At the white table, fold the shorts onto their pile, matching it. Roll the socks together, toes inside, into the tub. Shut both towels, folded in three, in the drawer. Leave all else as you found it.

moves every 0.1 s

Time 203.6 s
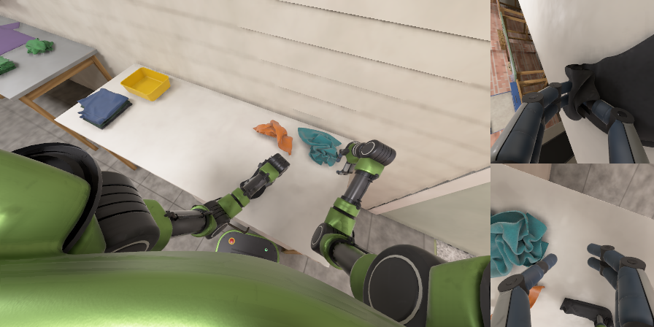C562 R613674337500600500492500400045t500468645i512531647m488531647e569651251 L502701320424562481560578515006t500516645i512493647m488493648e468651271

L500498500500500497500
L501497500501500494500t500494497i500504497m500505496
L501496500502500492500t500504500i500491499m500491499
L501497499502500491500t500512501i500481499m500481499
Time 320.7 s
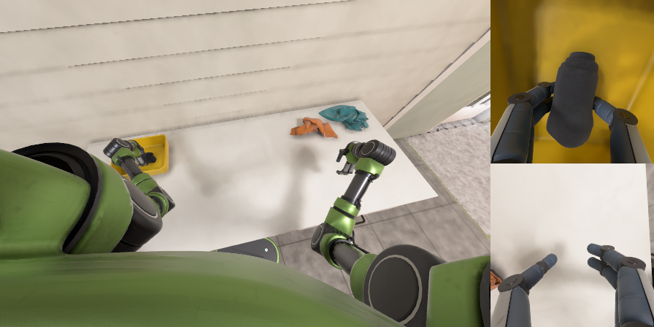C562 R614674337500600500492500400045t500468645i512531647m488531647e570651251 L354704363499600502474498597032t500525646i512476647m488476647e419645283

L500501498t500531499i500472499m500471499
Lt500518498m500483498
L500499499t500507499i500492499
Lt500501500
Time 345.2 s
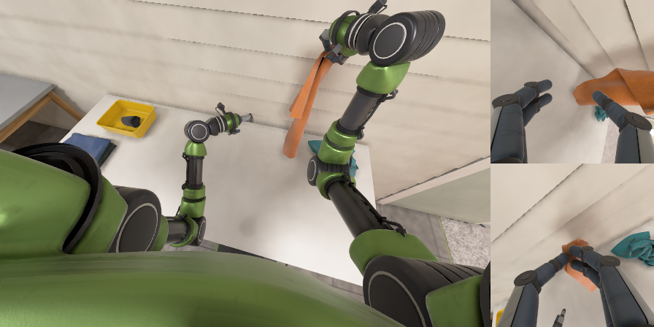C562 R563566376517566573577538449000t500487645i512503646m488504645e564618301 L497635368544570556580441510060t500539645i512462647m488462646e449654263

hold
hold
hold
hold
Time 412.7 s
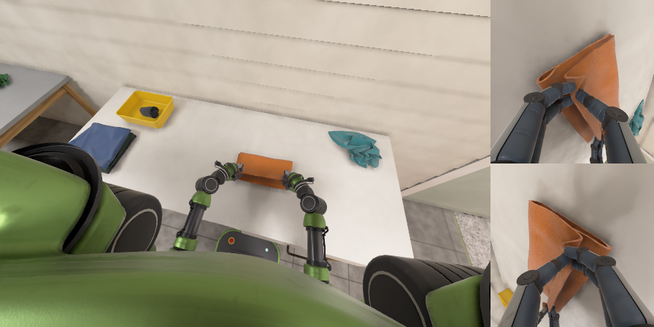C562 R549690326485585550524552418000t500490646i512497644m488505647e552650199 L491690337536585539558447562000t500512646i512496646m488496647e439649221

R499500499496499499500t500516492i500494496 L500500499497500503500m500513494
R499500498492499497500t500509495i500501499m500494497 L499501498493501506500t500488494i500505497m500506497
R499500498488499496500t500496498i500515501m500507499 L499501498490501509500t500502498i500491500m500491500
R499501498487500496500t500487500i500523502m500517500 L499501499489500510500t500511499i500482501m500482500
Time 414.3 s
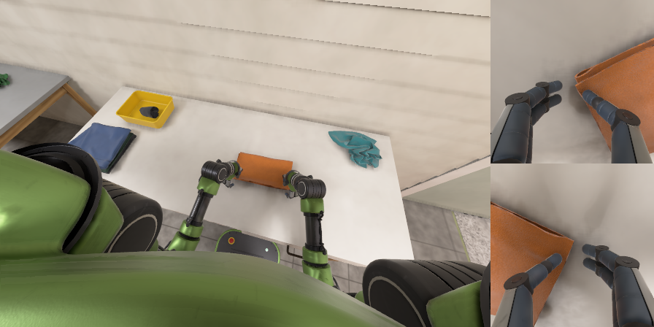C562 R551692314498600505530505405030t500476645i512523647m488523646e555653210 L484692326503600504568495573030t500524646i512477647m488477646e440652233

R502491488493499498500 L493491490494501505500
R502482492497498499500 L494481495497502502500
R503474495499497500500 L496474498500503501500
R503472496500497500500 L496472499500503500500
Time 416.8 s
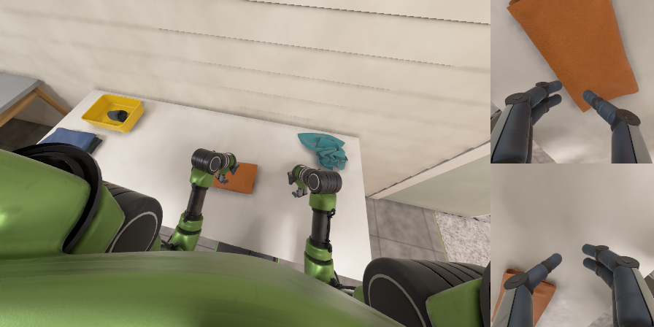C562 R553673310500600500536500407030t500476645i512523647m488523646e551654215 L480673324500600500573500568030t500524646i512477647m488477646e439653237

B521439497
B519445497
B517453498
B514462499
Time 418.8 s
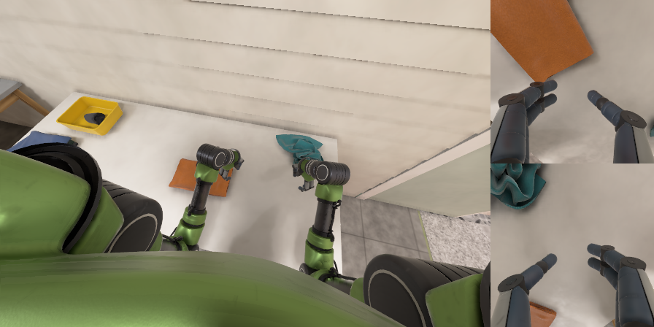C562 R561670318500600503541502409045t500468645i512531647m488531646e555655224 L485671329500600502575499566046t500532646i512469647m488469647e444654243

R538485541505494498500 L525490525503503499500
R539486541505494498500 L526491526503503499500
R539486541505494499500 L527491527503503499500
R538488541505493499500 L528492528504504499500
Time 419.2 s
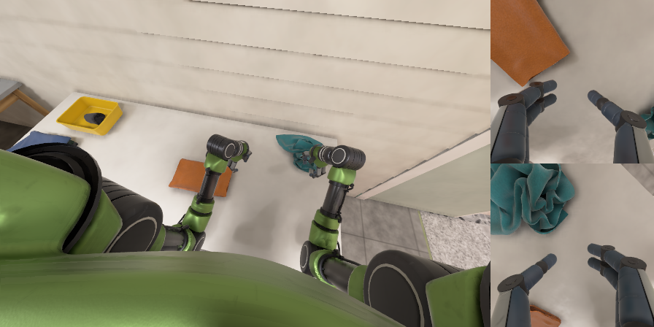C562 R572666331502600507546506411046t500468645i512531647m488531646e558654239 L493668337501600505577496564046t500532646i512469647m488469647e448655254

R538490542505492498500 L529492530504504499500
R538493543505492498500 L531493532504504499500
R538495543506492498500 L533494534504504499500
R537498544506493498500 L534496536505505499500
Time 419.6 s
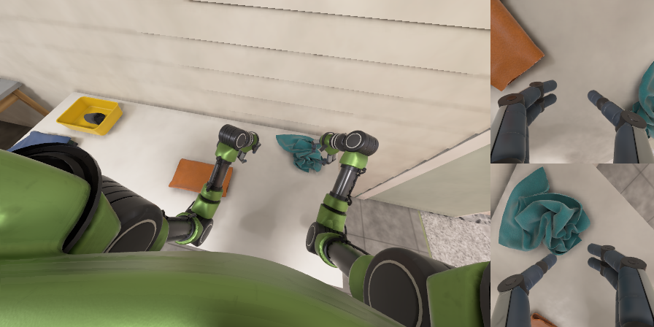C562 R587663347502599514555510417046t500468645i512531647m488531646e565651253 L505666349502600509580493560046t500532646i512469647m488469647e454654265

R537501543506494497500 L535497537505505500500
R537504543505495497500 L535498539505506500500
R536507542505494497500 L536499540505506500500
R532509540505494498500 L537501542505507501500
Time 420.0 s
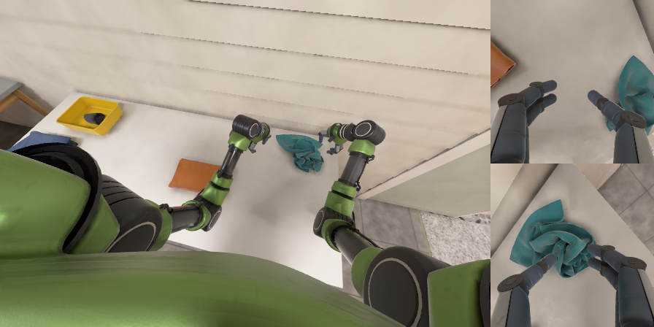C562 R598664360504598519560513421046t500468645i512531647m488531646e572646264 L515666361502599514583491554046t500532646i512469647m488469647e461651277

R528511537505494497500 L537505542505507502500
R521511534504495497500 L537509543504507502500
R515512531502496496500 L536512542504507502500
R510513528501497496500 L535516542504507502500
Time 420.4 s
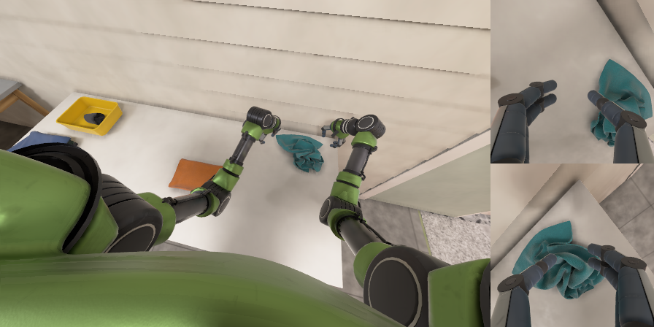C562 R607669374506597523566513426046t500468645i512531647m488531646e577640272 L529669377500598518588491546046t500532646i512469647m488469647e469645288

R508515526500498496500 L534519541505507502500
R507517522499499496500 L533522540505507502500
R505517519498499496500 L532523538504507502500
R503515514499499496500 L526522533503506502500
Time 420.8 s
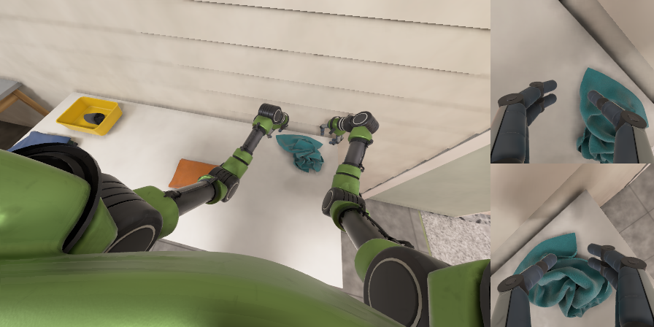C562 R609675381510597521568509427046t500468645i512531647m488531646e579636278 L541676391499597522592492538046t500532646i512469647m488469647e477637298

R501512509499499497500 L519518525503505502500
R500506504 L510511515
R500502501
hold
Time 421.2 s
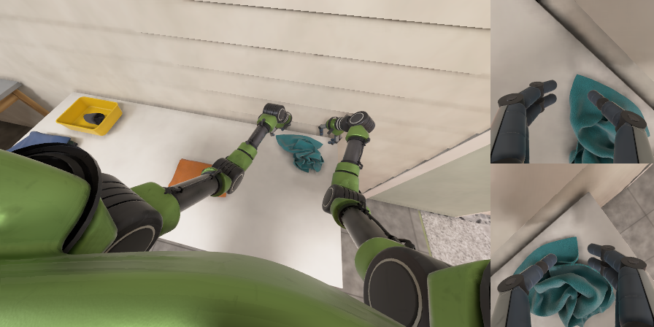C562 R610678383511597521568507427046t500468645i512531647m488531646e579634280 L545680396498597524593493535046t500532646i512469647m488469647e481631304

R499499499 L499499499
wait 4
R498498499
hold
hold
hold
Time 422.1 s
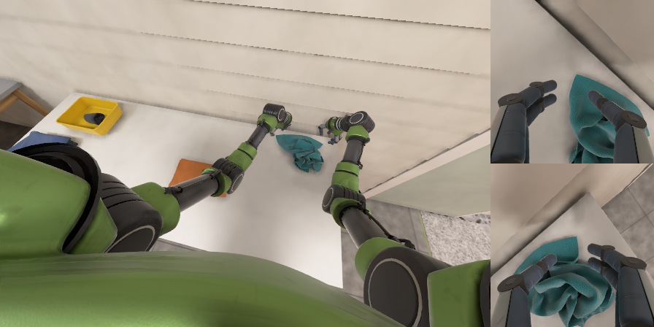C562 R610678383512597521568507427046t500468645i512531647m488531646e579634280 L545680396498597525593493535046t500532646i512469647m488469647e481631304

R499503500 L501502500
R499507501500499499500 L503505502
R499512503499498499500 L506510504499501501500
R499516504498497499500 L508513506
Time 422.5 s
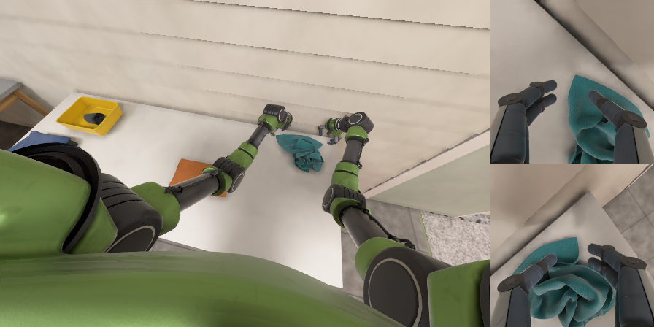C562 R610680384512597520569507428046t500468645i512531647m488531646e579634281 L546682397498597524593493535046t500532646i512469647m488469647e482630305

R499519505498497499500 L509516506498501502500
R499520504498497499500 L509516506
R499520503 L507517505499501501500
R499520502499499499500 L504517503499501501500
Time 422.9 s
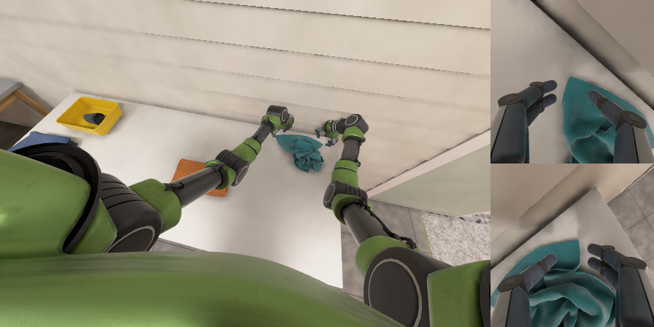C562 R610687385512598518572504430046t500468645i512531647m488531646e580632283 L549688399496597522594496534046t500532646i512469647m488469647e486625309

R499520502 L502517502
R499520502500499499500 L501517501
R499517501 L501515501
R499513500 L500512500
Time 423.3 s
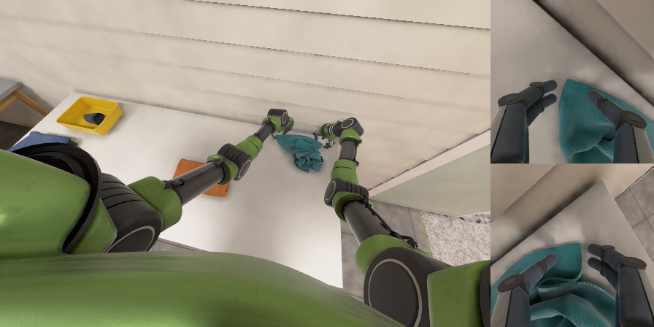C562 R610694386513598518572503431046t500468645i512531647m488531646e580630285 L550694400495598522594497534046t500532646i512469647m488469647e488620312

R499507499
L498503498
hold
hold
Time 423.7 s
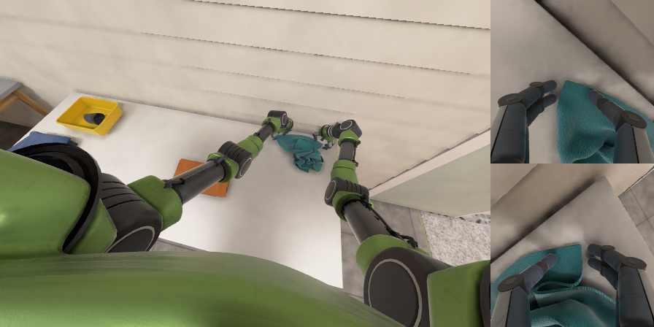C562 R610696386513598518572503431046t500468645i512531647m488531646e580630285 L550696401496598522594497534046t500532646i512469647m488469647e489619313

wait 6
R499499499
R499500499 L498500499
R499501500 L498501499
R499502500 L498502499
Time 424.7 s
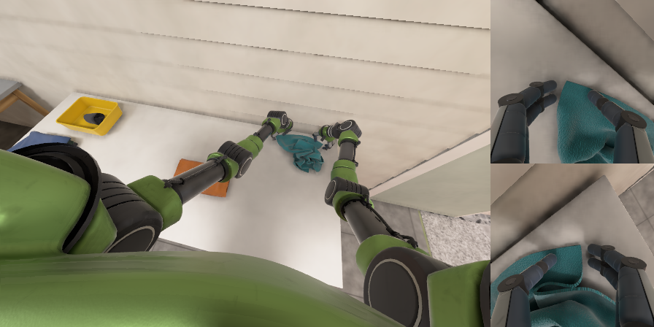C562 R610697386513598518572503431046t500468645i512531647m488531646e580630285 L550697401496598522594497534046t500532646i512469647m488469647e489619313

R499502500 L499502500
L499502499
R499501499
L498502499
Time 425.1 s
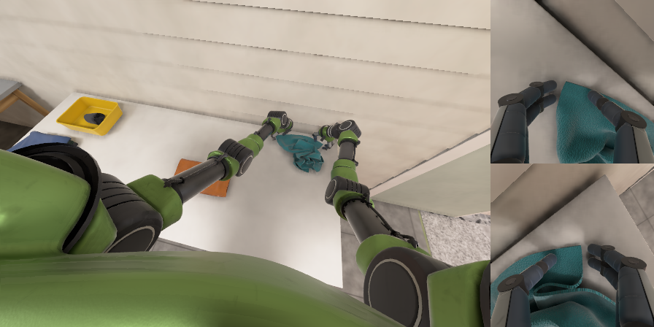C562 R610697387513598518572503431046t500468645i512531647m488531646e581629286 L550697401495597522594497534046t500532646i512469647m488469646e490617315

R499502499
hold
Lm500501501
Rm500501501
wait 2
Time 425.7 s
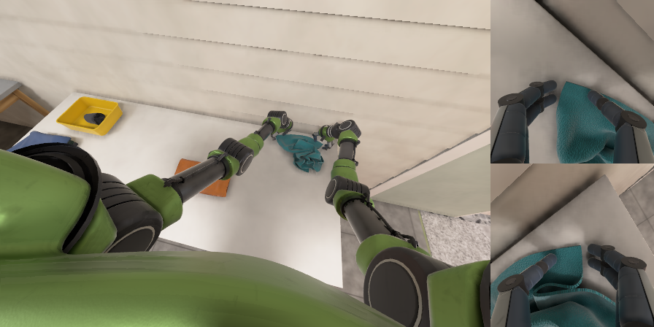C562 R610697387513598518572503431046t500468645i512531647m488531646e581629287 L550697402495598521594497534046t500532646i512469647m488469646e490617315

R499502500t500505500i500495500m500496501 L499502498t500495500i500505500m500505501
hold
R498502500t500505500i500495500 L500503498t500495500i500505500m500505500
R497502501t500505500i500495500m500495500 L501503498t500495500i500505500m500506500
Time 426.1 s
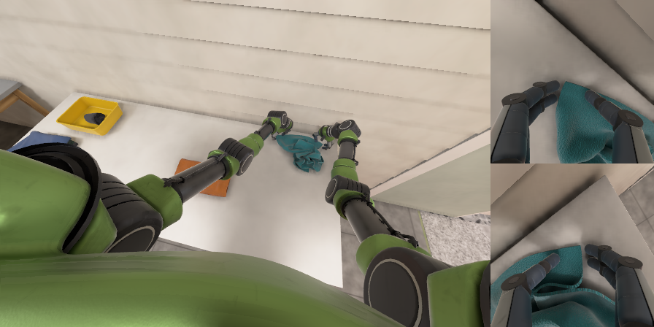C562 R610697387513598518572503431038t500473645i512526647m488530647e581629287 L550697402495598522594497534038t500527646i512474647m488470647e490617315

R497503501t500505500i500495500m500494500 Lt500495500i500505500
R497503501t500505500i500495500 L501502498t500495500i500505500
Rt500505500i500495500m500495500 L501503498t500495500i500505500m500505500
R497502500t500505500i500495500m500495500 L501503497t500495500i500505500m500505500
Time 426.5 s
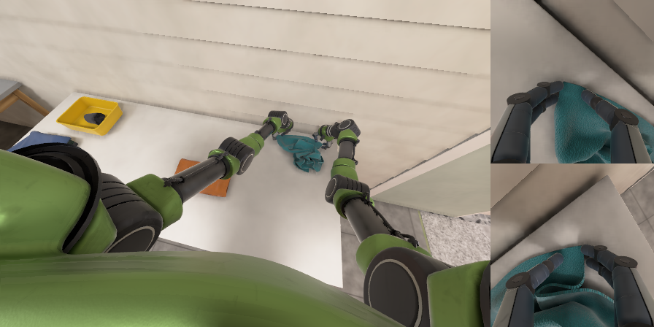C562 R610697388513598518572503431029t500478645i512521647m488528647e581629287 L551697402495598522594497534030t500522646i512479647m488472647e490616316

R497502500t500505500i500495500m500495500 L501503497t500495500i500505500m500505500
R497503501t500505500i500495500m500495500 L501503497t500494500i500505500
R497503501t500505500i500495500m500495500 L501503497t500494500i500505500m500505500
R497502501t500505500i500495500m500495500 L501503497t500494500i500505500m500505500
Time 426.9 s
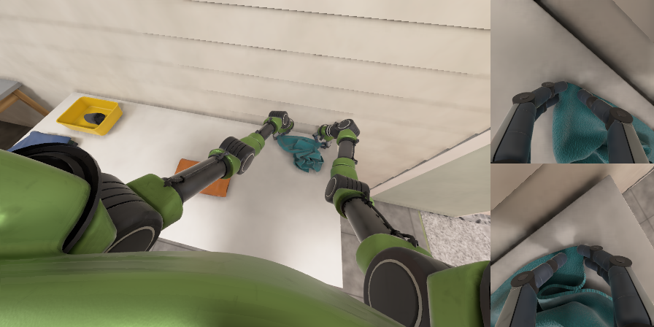C562 R609697388513598518572503431020t500484646i512515647m488526647e581628288 L552697401495597522594497534020t500516646i512484647m488473647e491615316

R497502500t500505500i500495500m500495500 L501503497t500494500i500505500m500505500
R497503500t500505500i500495500m500495500 L501503497t500494500i500506500m500505500
R497503500t500505500i500495500m500495500 L501503497t500494500i500506500m500501500
R497503500t500506500i500494500m500495500 L501504497t500494500i500506500
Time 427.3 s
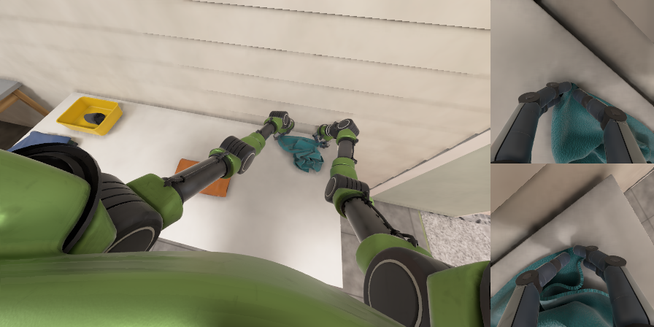C562 R609697389513598518572503431010t500489646i512509647m488523647e581628288 L552697401495597522594497534009t500509646i512491647m488475647e491615316

Rt500506500i500494500m500495500 Lt500494499i500506499m500499500
R498502500t500506500i500494500m500495500 L500503497t500493499i500506499
Rt500506499i500494499m500495500 Li500507499
Rt500506499i500495499m500495500 Lt500495498i500504498m500502500
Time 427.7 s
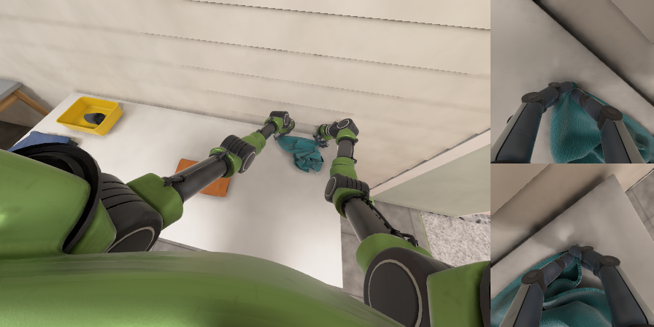C562 R608697389513598518572503431000t500494646i512504647m488519647e580628288 L553697401495597522594497534007t500506647i512492648m488473646e492614316

Rm500495500 Lt500489494i500510495m500508498
R499503498m500495500 Lt500483490i500515493m500513497
Ri500496499m500495500 Lt500481490i500517493m500514497
R499502498m500495500 Li500517493
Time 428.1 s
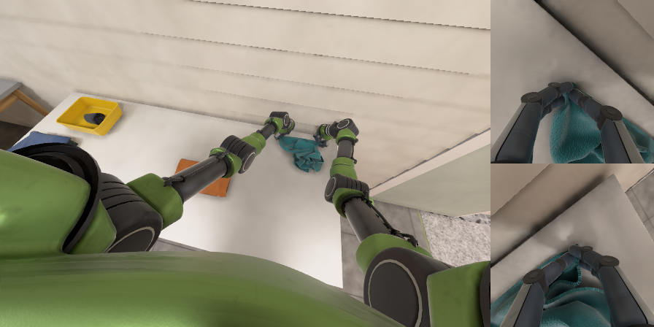C562 R608697389513597518572503431000t500495647i512504648m488517647e580628288 L553697401496597522594497534000t500503645i512492647m488483644e492614316

Rm500494500 Lm500505499
Lm500504499
Rm500494500
Rm500493499
Rm500493499 Lt500483491
Rm500492499
Rt500503499
Rm500492499
Rt500508496i500494497m500494497 Li500518492
Rt500514493i500489495m500489495
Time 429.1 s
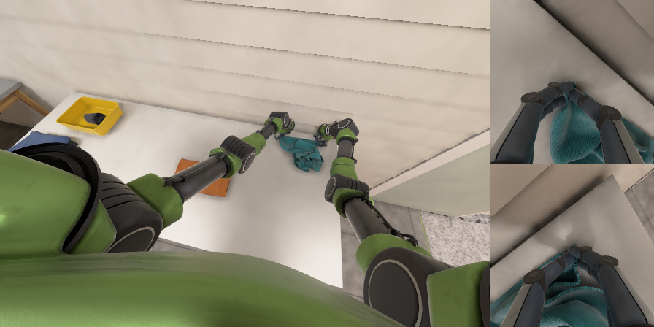C562 R608697389513598518572503431000t500495647i512503648m488513648e580628288 L553697401496597522594496534000t500503645i512492648m488484644e492615316

Rt500520489i500485492m500484493 Lm500505498
R498501498t500520489i500485492
R499500498
R499499498t500518490
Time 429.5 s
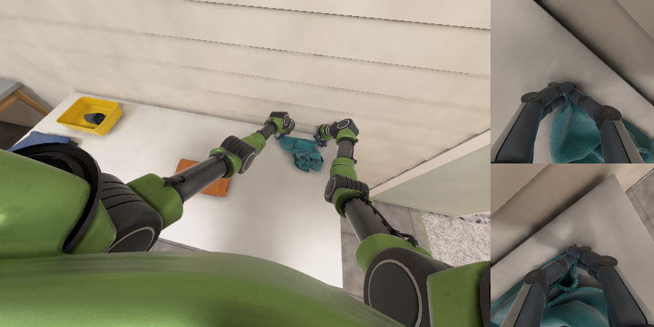C562 R608697389513598518572503431000t500497646i512501647m488512647e580628288 L553697401496597522594497534000t500503645i512492647m488484644e492615316

hold
hold
Rt500513493i500490495m500488496
Rt500509496i500493497m500492497
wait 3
R499496499 L497497497
R498492499 L496492497
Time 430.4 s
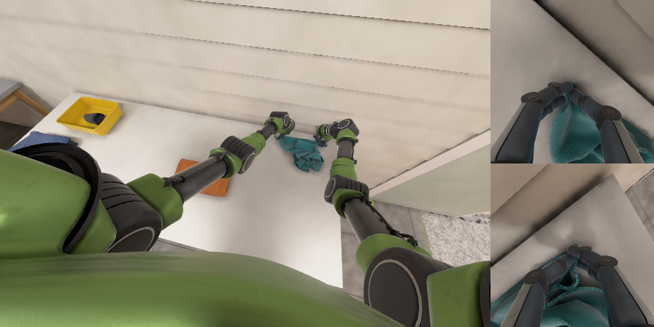C562 R608697388513598518572503431000t500497646i512502647m488512647e580629287 L553697401496597522594497534000t500503645i512492648m488484644e491615315

R498486498500501500500 L496485496m500504499
R498481497 L495479495t500488494i500514494m500500501
R498477496501500500500 L495475494501500499500t500492496i500511496m500497501
R497475496502499501500 L495474493502501498500
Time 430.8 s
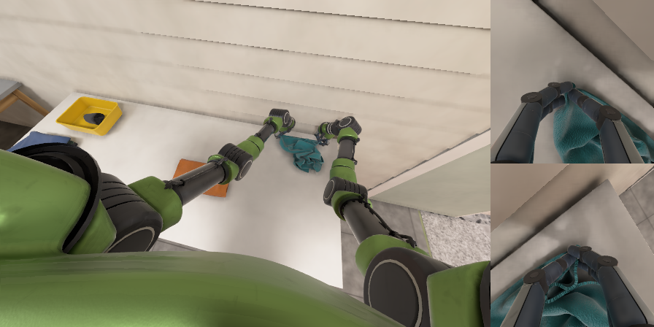C562 R608692388513598518572504430000t500497646i512502647m488512647e579630285 L552692399496597522594496534000t500503645i512492648m488484645e488621311

R497475495504497501500 L495474494503502497500
R497475494505496502500 L495474494504503497500
R497475494506496502500 L495474494504503496500
R497474494506496502500 L495474493504503496500
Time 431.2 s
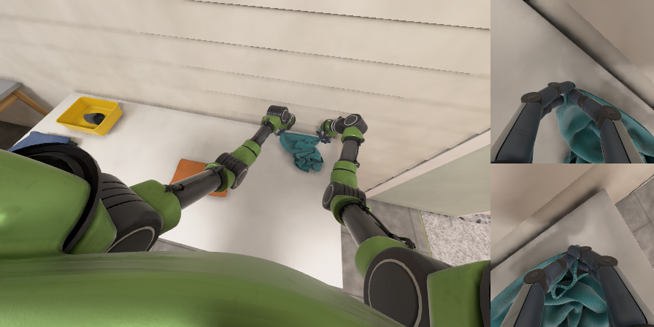C562 R607683386510597524574508434000t500497646i512502647m488512647e579633282 L551683398500597526595492531000t500503645i512492648m488482645e485628306

R496475493505496502500 L494475493504503496500
R496475494505496501500 L494476493504503497500
R496478494504497501500 L495479495504502497500
R497483496503498501500 L496484496
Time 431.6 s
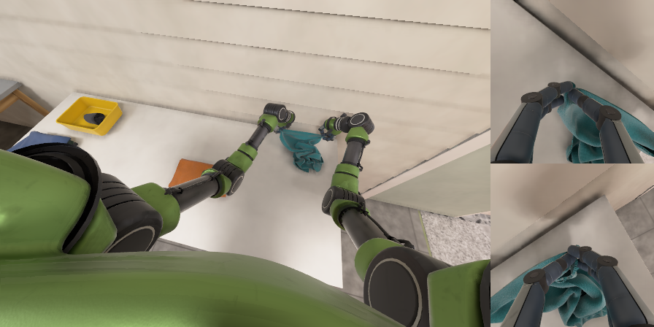C562 R606676385508595529577513437000t500497646i512502647m488512647e579635279 L549676396504595530595487528000t500503645i512492648m488482645e481633303

R498489497 L498490497501501499500
hold
L499498499
hold
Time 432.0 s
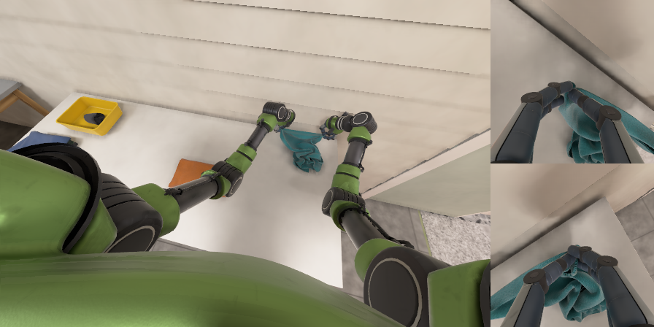C562 R606673384506595531577515438000t500497646i512502647m488512647e579636278 L549673396506595531595485526000t500503645i512492648m488482645e481633302

hold
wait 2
R498492498501499499500 L498493498501500499500
R497485496503499499500 L497485496503501499500
R496474494504498499500 L495474494504501499500
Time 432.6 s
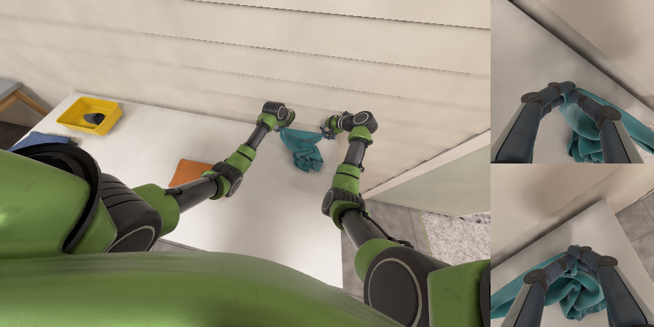C562 R605671384507594532578515439000t500497646i512502647m488512647e579636278 L549671395507594532595484526000t500503645i512492648m488482645e480634301

R494467492505498498500 L494466493505502500500
R493461492506498498500 L493462492506502500500
R492460492506498498500 L492460492506502500500
R492460493506498498500 L491460493506502500500
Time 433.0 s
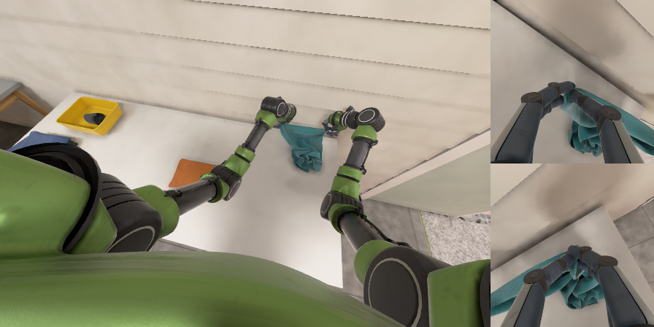C562 R604661382508592538579517441000t500497646i512502647m488512647e578638276 L547661394508592537596483523000t500503645i512492648m488482645e479636299

R492460493505498498500 L491459494506502500500
R491460494506497497500 L491460494506503500500
R491459495506497497500 L490460495506503500500
R490460496506497498500 L490460496507502500500
